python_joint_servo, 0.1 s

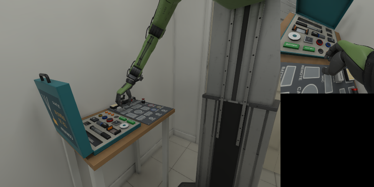R joints -50 52 78 2 67, 160 -513 875, -3 5 -100, 96 -29 -4, 31, tips 15 24 124, 24 69 126, 6 70 125, -10 40 66. Torso joints 931. Base. Camera 569 139 1159, -61 -74 -27, -76 65 -6
arm.servo_j([-0.872, 0.906, 1.359, 0.041, 1.168])
arm.gripper.move(0.031)
arm.move_thumb(0.015, 0.024, 0.124)
arm.move_index(0.024, 0.069, 0.126)
arm.move_middle(0.006, 0.070, 0.125)
arm.move_ring(-0.010, 0.040, 0.066)
torso.move(0.931)
base.move(0.000, 0.000, 0.000)

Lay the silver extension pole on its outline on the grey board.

arm.servo_j([-0.873, 0.907, 1.361, 0.038, 1.168])
base.move(0.000, 0.000, 0.111)
